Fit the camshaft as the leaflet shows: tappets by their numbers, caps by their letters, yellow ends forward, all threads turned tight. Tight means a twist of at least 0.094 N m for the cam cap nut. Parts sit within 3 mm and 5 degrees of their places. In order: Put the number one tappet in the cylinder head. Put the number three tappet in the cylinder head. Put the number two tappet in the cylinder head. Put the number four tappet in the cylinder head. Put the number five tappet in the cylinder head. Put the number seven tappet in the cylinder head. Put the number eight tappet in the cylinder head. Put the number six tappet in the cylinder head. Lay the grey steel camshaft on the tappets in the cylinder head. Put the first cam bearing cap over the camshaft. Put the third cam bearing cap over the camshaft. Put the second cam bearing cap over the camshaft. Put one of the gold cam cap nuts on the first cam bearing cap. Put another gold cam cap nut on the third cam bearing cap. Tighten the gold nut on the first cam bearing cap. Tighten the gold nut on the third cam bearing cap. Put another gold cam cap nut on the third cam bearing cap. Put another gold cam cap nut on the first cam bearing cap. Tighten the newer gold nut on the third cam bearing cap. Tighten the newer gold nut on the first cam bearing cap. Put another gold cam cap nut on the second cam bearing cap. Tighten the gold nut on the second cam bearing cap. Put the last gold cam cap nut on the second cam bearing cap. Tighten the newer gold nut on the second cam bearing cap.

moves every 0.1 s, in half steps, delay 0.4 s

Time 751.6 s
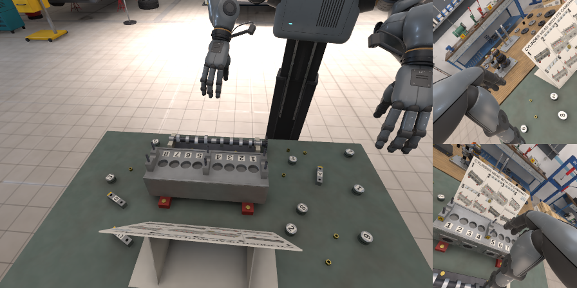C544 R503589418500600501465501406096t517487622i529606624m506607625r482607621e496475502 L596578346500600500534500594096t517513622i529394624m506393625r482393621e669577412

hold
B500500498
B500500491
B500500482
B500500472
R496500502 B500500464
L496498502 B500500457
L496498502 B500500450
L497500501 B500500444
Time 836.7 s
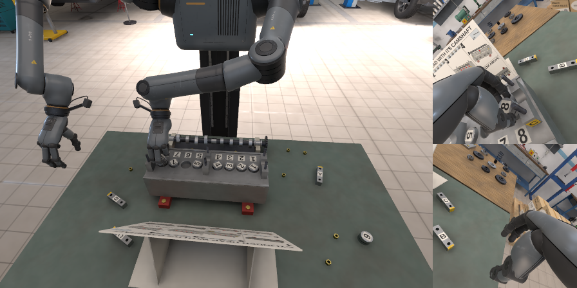C544 R376628375500600500473500404060t516508624i527585625m506585625r487540566e375512455 L450636379502600499503501600028t517475624i526431624m506431624r486457556e533556390

Lt500485496i500506499
hold
hold
Lt500493499i500503500m500504499
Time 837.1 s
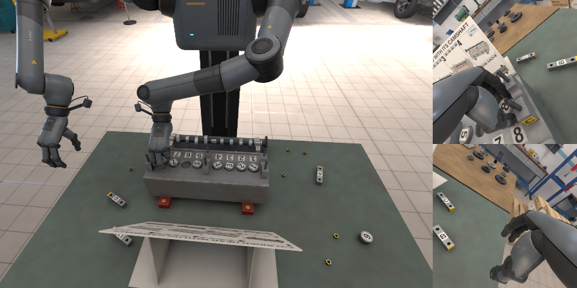C544 R376628375500600500473500404060t516508624i527585625m506585625r487540566e375512455 L450639380502600499503500600028t517476624i526431624m506431624r486457556e532556391

L501498498t500501500i500500499m500501500
Lt500501500i500499500m500499500
Lt500501500i500498500m500498500
Lt500501500i500497500m500497500
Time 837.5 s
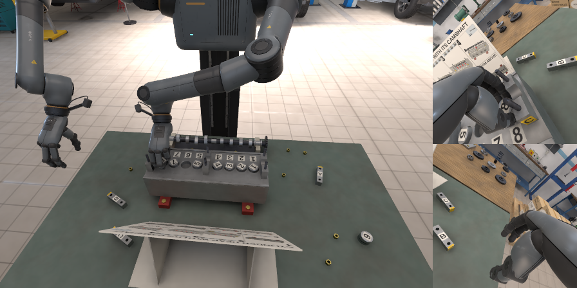C544 R376628375500600500473500404060t516508624i527585625m506585625r487540566e375512455 L450639380502600499503500600028t517475623i526431624m506431624r486457556e532556391

Lt500502500i500497500m500497500
L499498502t500509500i501492500m500492500r500501504
L500492500t500514500i501487501m500487500r500501505
L502472501t500511500r500501505
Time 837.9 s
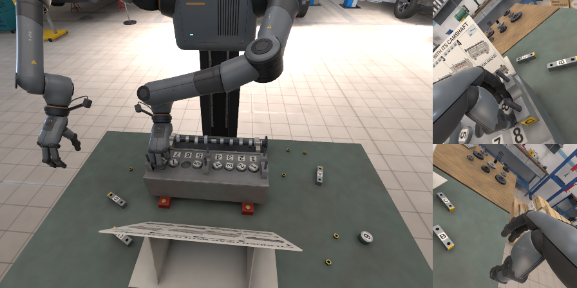C544 R376628375500600500473500404060t516508624i527585625m506585625r487540566e375512455 L450639379502600499503501600031t517478624i526430624m506429625r486457556e532556391

L507448500r500501505
L529428494r500501505
L556420489r500501504e561456471
L584434480e588458473
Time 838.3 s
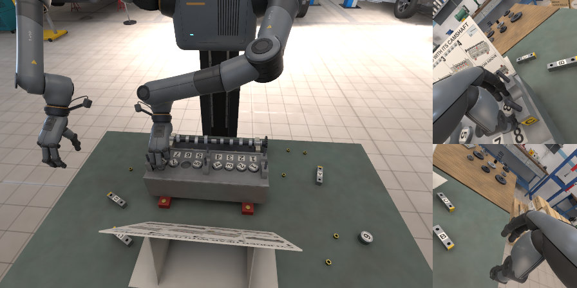C544 R376628375500600500473500404060t516508624i527585625m506585625r487540566e375512455 L450638379502600499503501600048t517485624i526421625m506421625r487458559e532556390

L608458475r500500501e607458480
L619476473e615462491
L621490472501502498500e619466503
L620500474e616470515
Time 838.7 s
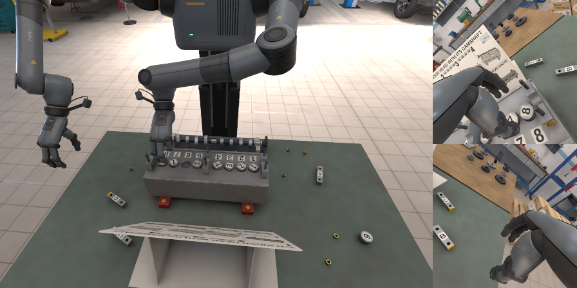C544 R376628375500600500473500404060t516508624i527585625m506585625r487540566e375512455 L456624378501600499503501600060t517491624i527415625m506415625r487460565e540548385

L619504473e617468525
L619504473502500501500
L620506474
L620506474500502500500
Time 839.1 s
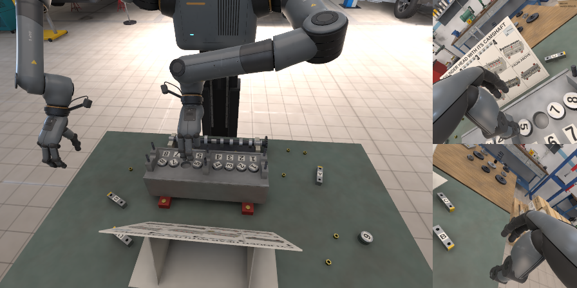C544 R376628375500600500474500404060t516508624i527585625m506585625r487540566e375512455 L484618371501600499504501600060t517492624i527415625m506415625r487460566e571538384

L619506473
L620506471
L618508470502500501500
L616510469
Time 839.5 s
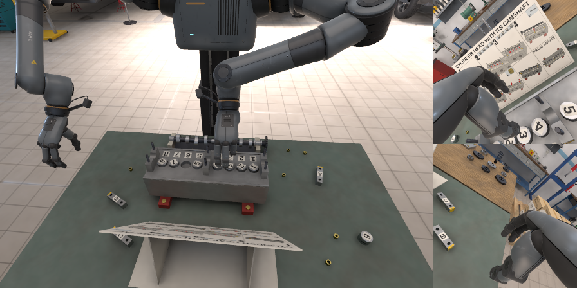C544 R376628375500600500474500404060t516508624i527585625m506585625r487540566e375512455 L507619365501600499505501600060t517492624i527415625m506415625r487460566e589532391

L617516467500502500500
L616522464
L613526462
L610530460
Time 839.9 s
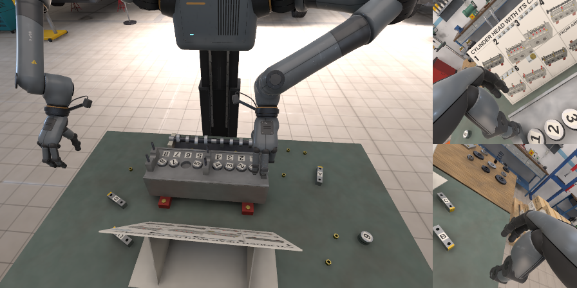C544 R376628375500600500474500404060t516508624i527585625m506585625r487540566e375512455 L533620359501600500506500600060t517492624i527415625m506415625r487460566e608524405

L609538458500500500500
L605544456500502500500e497506493
L597546458e489508479
L566532467
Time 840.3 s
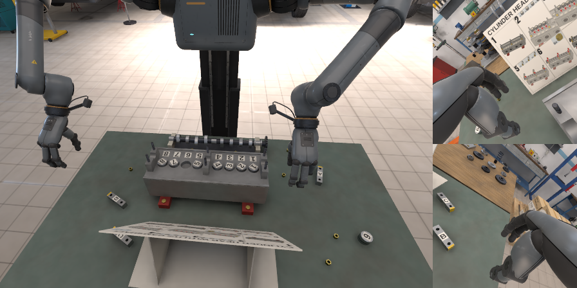C544 R376628375500600500473500404060t516508624i527585625m506585625r487540566e375512455 L559624351501600500507500600060t517492624i527415625m506415625r487460566e616521417

L537518480
L523512488
L520512491500500500500
L521512489
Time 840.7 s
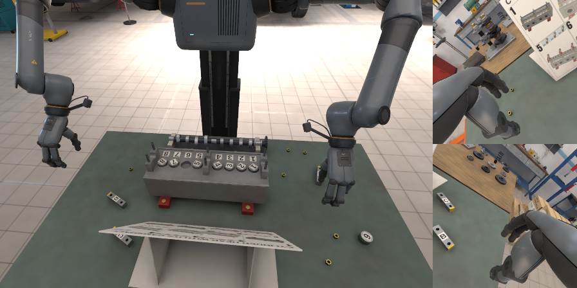C544 R376628375500600500473500404060t516508624i527585625m506585625r487540566e375512455 L584635340501600500508500600060t517491624i527415625m506415625r487460566e615522416

L521514489
L520518491501500503500e471492467
L517520491e447476441
L532512482498500499500e434476431
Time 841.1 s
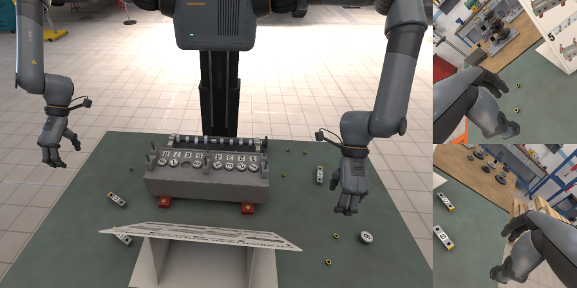C544 R376628375500600500473500404060t516508624i527585625m506585625r487540566e375512455 L588638338501600500508500600060t517492624i527415625m506415625r487460566e614523414

L551520472498500496500e446502447
L562532467e457534458
L565544469e469556470
L569548466500502500500e475574480
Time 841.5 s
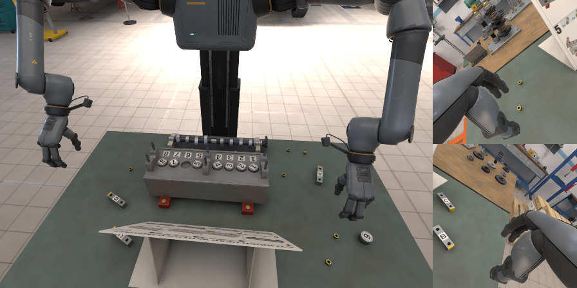C544 R376627375500600500473500404060t516508624i527585625m506585625r487540566e375512455 L592642336499600501508500600060t517492624i527415625m506415625r487460566e607520405

L566550467e480586491
L549546476e484580500
L531536486e491566504
L515518495e497532505
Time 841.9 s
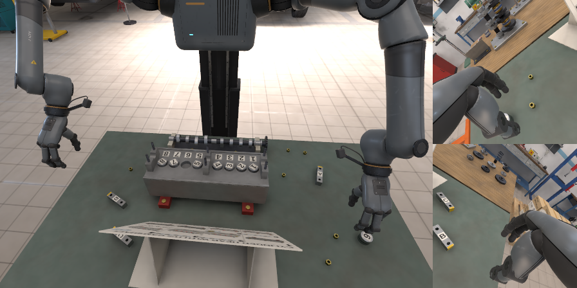C544 R376628375500600500473500404060t516508624i527585625m506585625r487540566e375512455 L606649328500600500509500600060t517491624i527415625m506415625r487460566e595530394

Le501506503
hold
hold
hold
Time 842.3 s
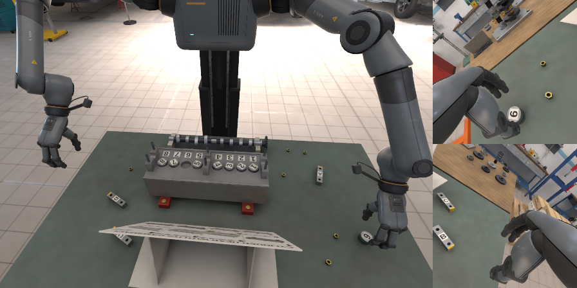C544 R376628375500600500473500404060t516508624i527585625m506585625r487540566e375512455 L615658323499600500510500600060t517491624i527415625m506415625r487460566e592542394

L501516498t500499500m500501500
L504530498t500495500i500503500m500505500e493540508
L503536499e491548511
L503534499500500500500t500496500i500503500m500505500
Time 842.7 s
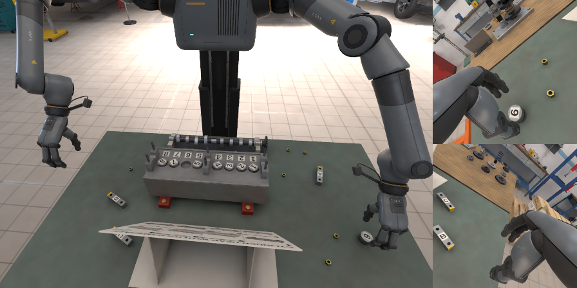C544 R376628375500600500473500404060t516508624i527585625m506585625r487540566e375512455 L616658323500600499509501600060t517491624i527415625m506415625r487460566e592543394

L500530500t500497500i500504500m500503500
L500524500i500501500
L500512500t500490499i500504499m500505499r500500498
Lt500499500i500501500m500501500r500500501
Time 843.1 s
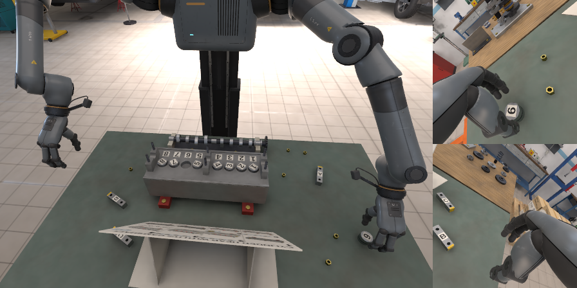C544 R376628375500600500473500404060t516508624i527585625m506585625r487540566e375512455 L616663323500600500510500600054t517488624i527417625m506418625r487460566e591551395

Li500501500m500499500r500500501
hold
Lt500498500i500503500m500503500
Lt500491500i499509500m500509500
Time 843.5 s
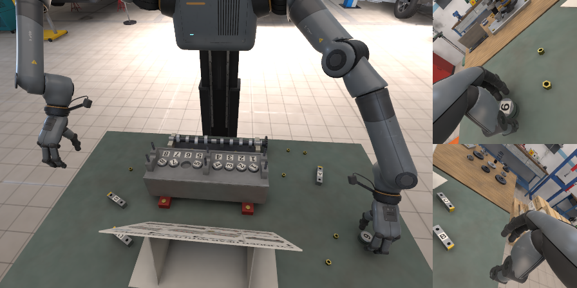C544 R376628375500600500473500404060t516508624i527585625m506585625r487540566e375512455 L616668323500600500510500600043t517482623i526421625m506423624r487460565e587559397

L502498501t500497500i500502500m500501500
Lt501488498i500506499m500505499r500500498
L500500500t500497500i500505500m500504500r500501500
Lt500497500
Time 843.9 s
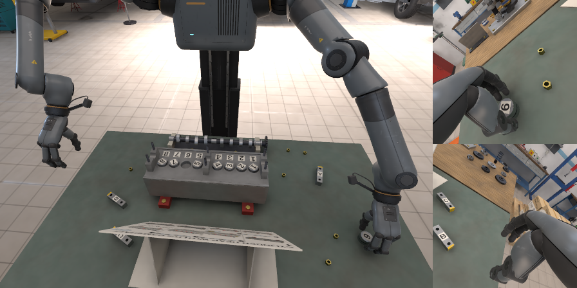C544 R376628375500600500473500404060t516508624i527585625m506585625r487540566e375512455 L616668323500600500510500600045t517484624i526422625m506422624r487460567e588559397

Li500501500m500500501r500500501
Lt501487497i500505498m500504498r500499498
Lt502477493i499509497m500508496r500500497
Lt502479494r500500497
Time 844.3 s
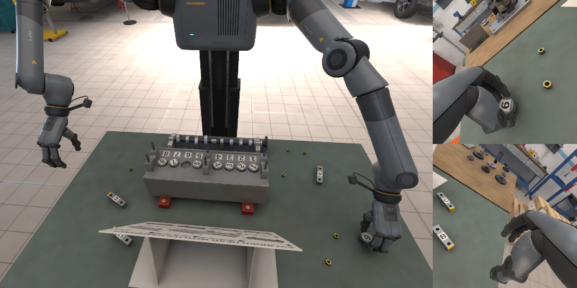C544 R376628375500600500473500404060t516508624i527585625m506585625r487540566e375512455 L617668323500600500510500600030t517475623i526428625m506429624r487460566e588558397

Li499511498m500509498r500500497
L500500500t502482495m500509498r500500497
L500496500i499510498r500500497
L495478504t502483496i499509498r500500497
L489454507t502485496i499508498m500507497
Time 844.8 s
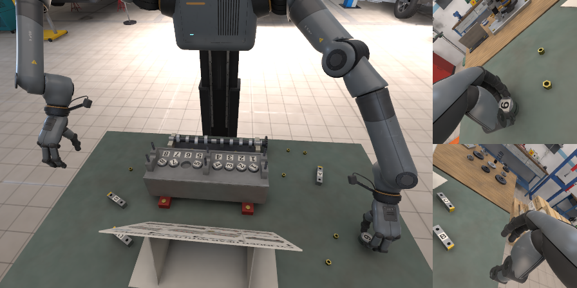C544 R376628375500600500473500404060t516508624i527585625m506585625r487540566e375512455 L616668323500600500510500600027t517473623i526430624m506430624r487460564e588559397

L468434518t502486497m500507498r500499497
L447426531t502488497i499507498m500506498
L431420538i500506499m500505499
L423418543t501489497r500499499
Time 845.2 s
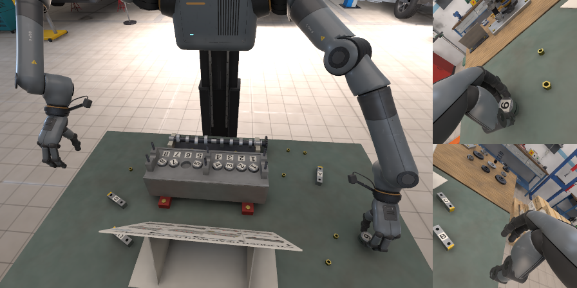C544 R376628375500600500473500404060t516508624i527585625m506585625r487540566e375512455 L616665323500600500510500600027t517473623i526430625m506430624r487460560e592549396

L421418544502500501500
L420418545r500499499
L420420545
L415424545e531456553
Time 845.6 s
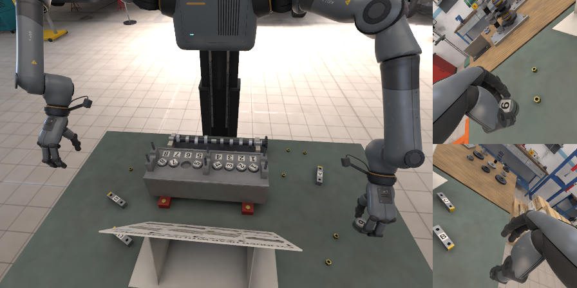C544 R376628375500600500473500404060t516508624i527585625m506585625r487540566e375512454 L606651328500600499509501600027t517474623i526430624m506430624r487459557e600530398

L411430545e539482563
L408434545e537498559
L405438543e519498535
L400444539e505490512
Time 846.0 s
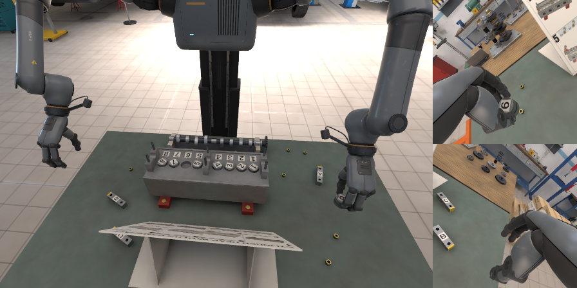C544 R376628375500600500473500404060t516508624i527585625m506585625r487540566e375512455 L586630339500600499509501600027t517474623i526430625m506430625r486458556e610510412

L394454537e491490488
L391462538e479490469
L388468536
L388474536
